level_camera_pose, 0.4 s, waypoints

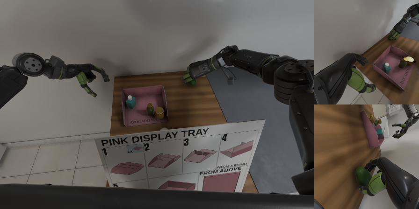R 183 543 541, -19 85 49, -93 1 -37, 53, tips 15 13 124, 24 81 125, 6 81 125, -10 40 66, -21 39 60. L -237 436 386, 44 88 -17, -36 1 -93, 72, tips 15 -3 124, 24 -90 125, 6 -90 125, -10 -40 66, -21 -39 60. Base. Head 2 56. Camera 575, 0 83 56, 100 0 0
R546636385481585549407501463053t500500500i500500500m500500500r500500500l500500500 L441609347544588483464501407072t500500500i500500500m500500500r500500500l500500500 B500500500 E500500

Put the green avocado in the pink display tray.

R546636385481585549407501463033t500501500i500494500m500494500r500501500 Lr500500499
